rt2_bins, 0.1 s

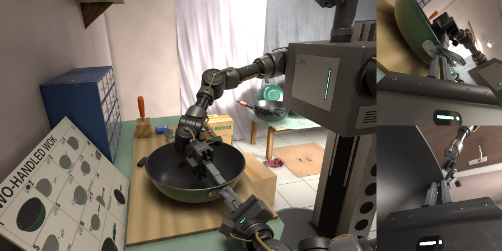R 535 217 88, -31 91 -28, 1 30 95, 12. L 522 246 76, 13 -99 8, -72 -4 69, 7. Base. Camera 695 733 475, -14 -92 -36, -98 17 -5

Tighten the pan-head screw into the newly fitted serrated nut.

0 128 128 128 128 128 128 250 128 128 128 128 128 128 255 128 128 128
